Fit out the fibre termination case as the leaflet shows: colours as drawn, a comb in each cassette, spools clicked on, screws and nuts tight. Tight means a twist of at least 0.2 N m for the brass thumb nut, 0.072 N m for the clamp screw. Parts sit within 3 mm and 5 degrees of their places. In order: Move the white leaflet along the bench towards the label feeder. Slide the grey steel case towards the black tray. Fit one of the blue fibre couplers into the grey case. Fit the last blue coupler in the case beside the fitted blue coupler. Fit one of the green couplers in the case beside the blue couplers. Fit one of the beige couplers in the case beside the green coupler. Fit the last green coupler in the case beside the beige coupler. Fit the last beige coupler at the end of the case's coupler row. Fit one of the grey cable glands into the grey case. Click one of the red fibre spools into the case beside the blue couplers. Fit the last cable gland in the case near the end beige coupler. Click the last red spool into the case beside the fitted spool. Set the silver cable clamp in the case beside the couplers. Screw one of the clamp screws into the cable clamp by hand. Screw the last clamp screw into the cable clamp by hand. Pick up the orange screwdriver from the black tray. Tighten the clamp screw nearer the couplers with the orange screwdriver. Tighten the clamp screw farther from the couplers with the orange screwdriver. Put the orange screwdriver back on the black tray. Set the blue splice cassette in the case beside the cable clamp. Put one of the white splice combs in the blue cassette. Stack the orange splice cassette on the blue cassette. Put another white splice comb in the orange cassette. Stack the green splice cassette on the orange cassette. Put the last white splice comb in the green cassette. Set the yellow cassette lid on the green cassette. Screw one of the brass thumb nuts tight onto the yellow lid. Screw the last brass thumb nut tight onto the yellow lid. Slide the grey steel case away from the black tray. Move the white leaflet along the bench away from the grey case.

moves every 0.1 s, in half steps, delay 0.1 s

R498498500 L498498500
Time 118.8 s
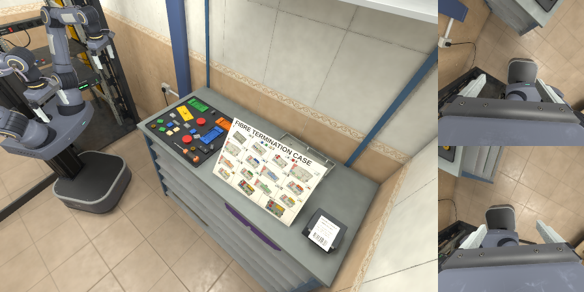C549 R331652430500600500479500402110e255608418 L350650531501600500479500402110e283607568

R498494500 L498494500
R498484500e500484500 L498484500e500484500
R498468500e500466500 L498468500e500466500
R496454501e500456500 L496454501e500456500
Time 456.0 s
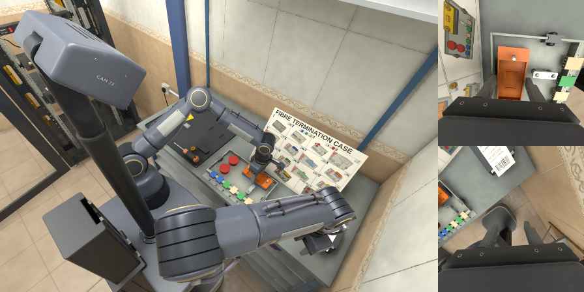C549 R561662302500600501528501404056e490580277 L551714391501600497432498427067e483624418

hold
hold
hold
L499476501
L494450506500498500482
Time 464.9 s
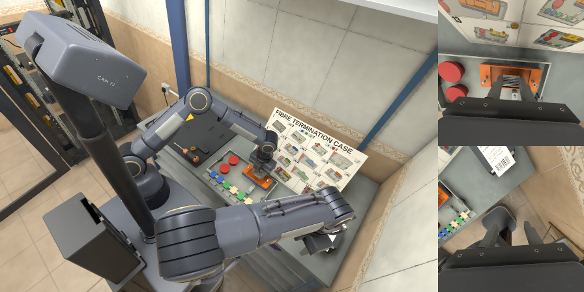C549 R561662302500600501528500404056e490580277 L551710392500600500574501432035e484615407

hold
hold
hold
L496498501
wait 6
L496500501
L496502501497500500500
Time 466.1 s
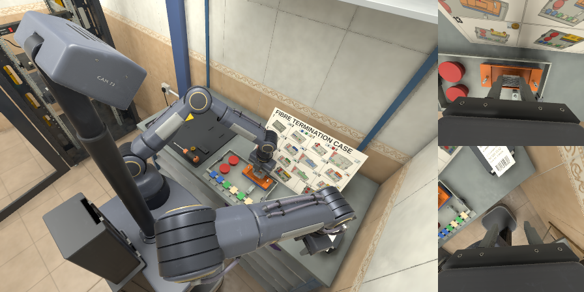C549 R561662302500600501528501404056e490580277 L551710392500600500574501432035e484614407

L496504501
L497508500
L497510500
L497510500
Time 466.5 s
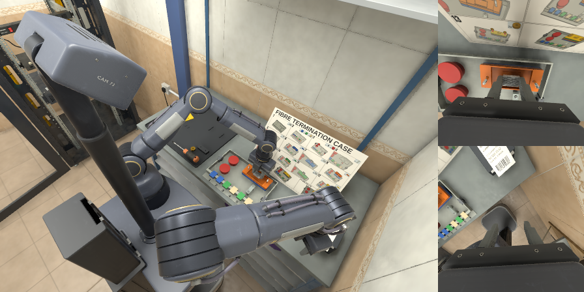C549 R561662302500600501528501404056e490580277 L551711392500600499574500432035e484615408

L497510500
L497510500
L497506500
hold
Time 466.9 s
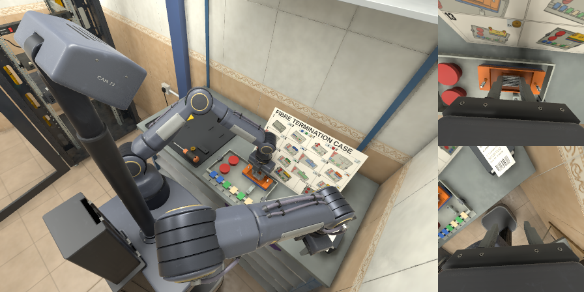C549 R561662302500600501528501404056e490580277 L551713392500600499574500432035e485616408

hold
L497500500499502501510
L497500500499502501509
hold
hold
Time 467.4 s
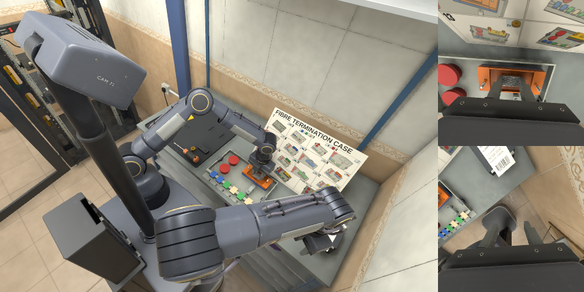C549 R561662302500600501528501404056e490580277 L551713392499600499573500432038e485617408

L497500500
hold
hold
hold
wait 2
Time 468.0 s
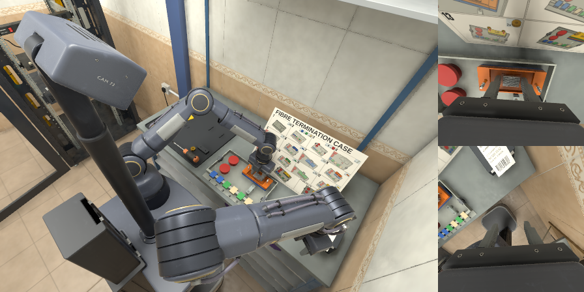C549 R561662302500600501528501404056e490580277 L551714392499600499573500432044e485617408

hold
L497474500
L494450503501502499526
L488432517501506499500
L480430537500514500500e463472525
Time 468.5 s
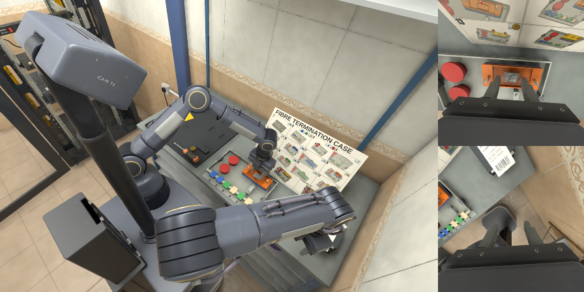C549 R561662302500600501528501404056e490580277 L550707393499600499572500431044e483614408

L468452562497524500500
L456478587500532500500
L452494597500536500500
L451498596500536500500
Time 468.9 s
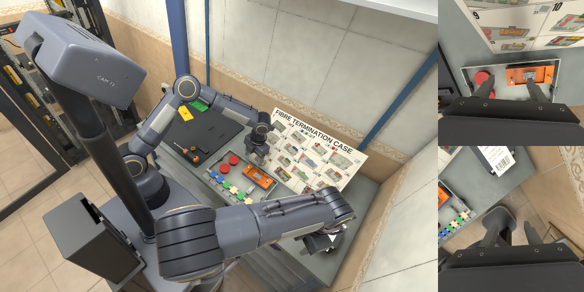C549 R561662302500600501528501404056e490580277 L543698407499600499558500418070e474609415

L451500596500536500500
L453500596500536500500
L453498596500536500500e453510549
L452498597500536500500
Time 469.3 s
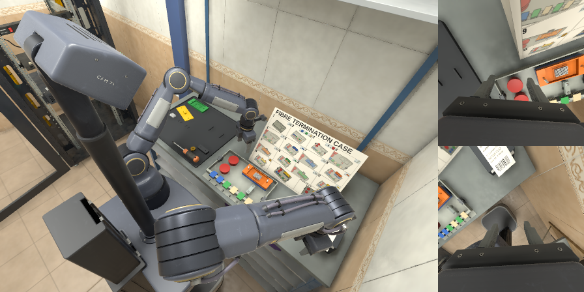C549 R561662302500600501528501404056e490580277 L533698428499600499534500406070e463609426

L452500594500536500500
L454498593501536499500
L452498594501536499500
L452500594500536500500
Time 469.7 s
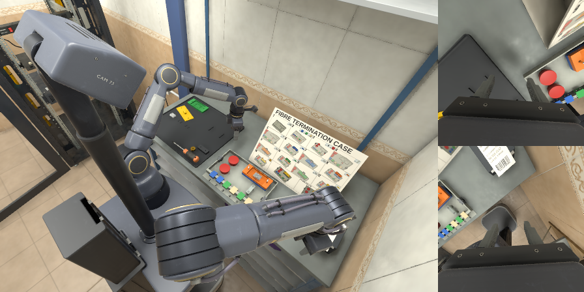C549 R561662302500600501528501404056e490580277 L523698449500600500507500400070e453611435

L454500593500536500500
L452498594500536500500
L453498596501536499500
L454500593501536499500e473534529
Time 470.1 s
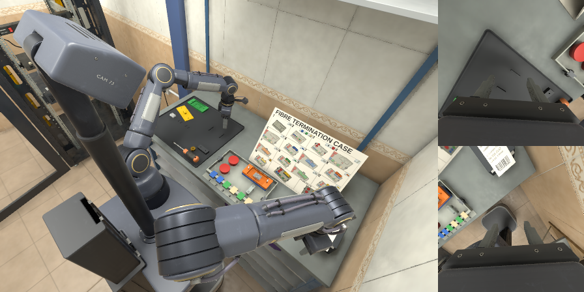C549 R561662302500600501528501404056e490580277 L513698470500600500480500402070e445615441

L452500594500536500500
L452498594500536500500
L455498594501538499500
L454500593501536499500
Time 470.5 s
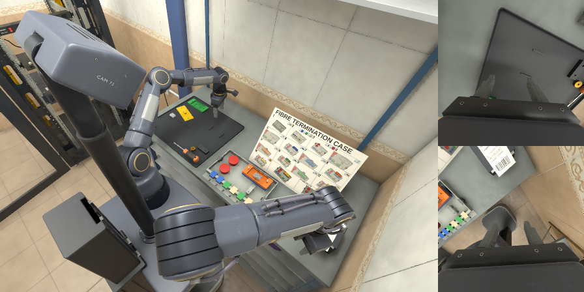C549 R561662302500600501528500404056e490580277 L503698491500600500455500411070e440622447

L454500590500534500500
L461502580500532500500
L470508560501524499500
L480510537501516499500
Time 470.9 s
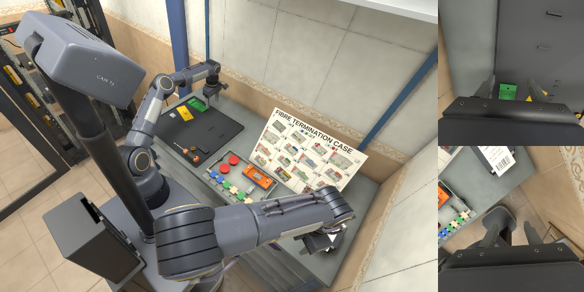C549 R561662302500600501528500404056e490580277 L494699509500600499434500425070e442633451

L490506518
hold
L500498497501500501500
hold
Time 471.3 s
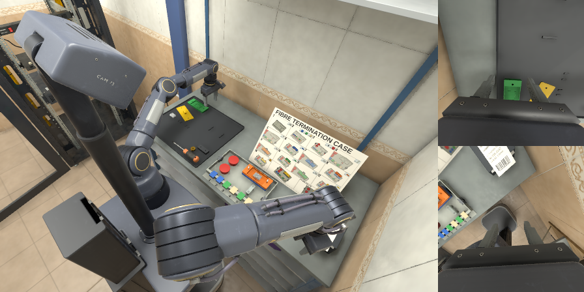C549 R561662302500600501528500404056e490580277 L492701513501600500431500428070e443637452

hold
hold
hold
L500498497
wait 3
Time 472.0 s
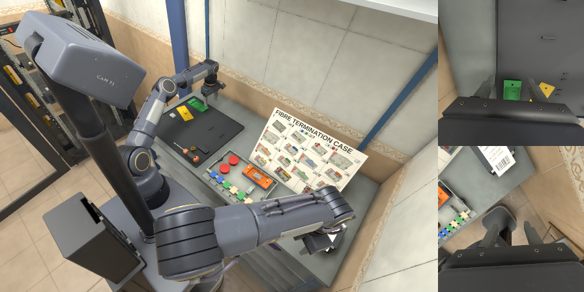C549 R561662302500600500528500404056e490580277 L493700513500600500431500428070e444637452

B500504500
B499517500
B498532499
B498543499
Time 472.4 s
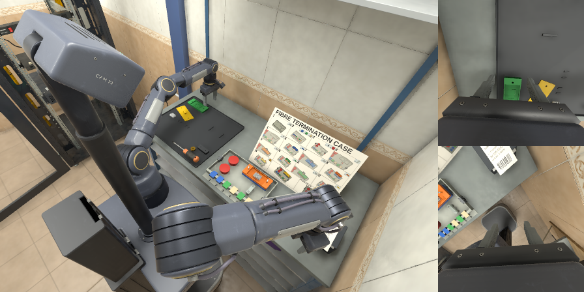C549 R560662303500600501528501404056e488580279 L491700514500600500431500428070e441637454

B498546500
B498539500
B499524499
hold
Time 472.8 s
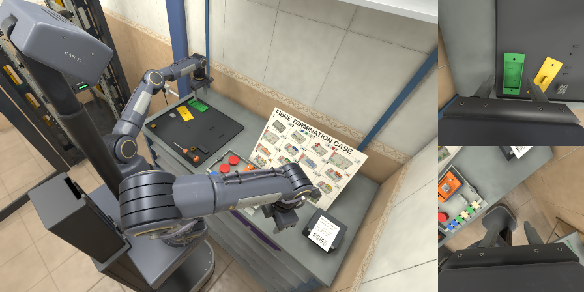C549 R543661318501600500527500404056e474580291 L475701528501600500431500428070e428637465

hold
hold
hold
hold
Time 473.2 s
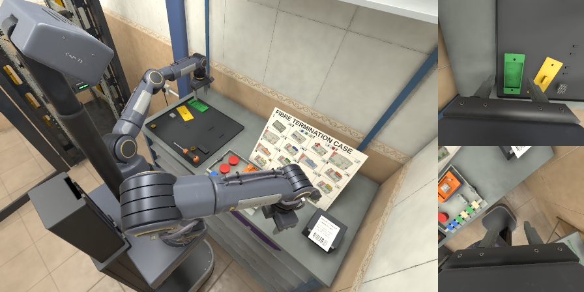C549 R544662317500600501527501404056e473580292 L477700527500600500430500428070e427637467

hold
hold
hold
L487490501500498500500
L476486504500496500500
